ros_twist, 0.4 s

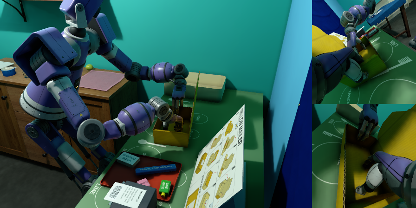R 497 14 776, 1 0 -100, 50 87 1, 71, tips 15 4 124, 23 89 125, 6 91 125, -10 41 65. L 486 181 807, 6 -20 -98, -5 98 -21, 7, tips 16 -36 122, 23 -58 124, 6 -59 124, -10 -43 53. Base. Camera 679 -955 1461, -23 85 -47, 97 25 -2

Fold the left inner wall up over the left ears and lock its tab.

right_twist: {linear: {x: 0.000, y: 0.000, z: 0.000}, angular: {x: 0.00, y: 0.00, z: 0.00}}
right_gripper: {position: 0.068}
right_thumb: {thumb_x: 0.000, thumb_y: 0.000, thumb_z: 0.000}
right_index: {index_x: 0.000, index_y: 0.000, index_z: 0.000}
right_middle: {middle_x: 0.000, middle_y: 0.000, middle_z: 0.000}
right_ring: {ring_x: 0.000, ring_y: 0.000, ring_z: 0.000}
left_twist: {linear: {x: 0.003, y: 0.000, z: 0.002}, angular: {x: 0.19, y: -0.25, z: 0.00}}
left_gripper: {position: 0.000}
left_thumb: {thumb_x: 0.004, thumb_y: -0.035, thumb_z: -0.018}
left_index: {index_x: -0.003, index_y: 0.015, index_z: -0.005}
left_middle: {middle_x: -0.002, middle_y: 0.015, middle_z: -0.009}
left_ring: {ring_x: 0.000, ring_y: 0.000, ring_z: 0.000}
cmd_vel: {linear: {x: 0.000, y: 0.000}, angular: {z: 0.000}}
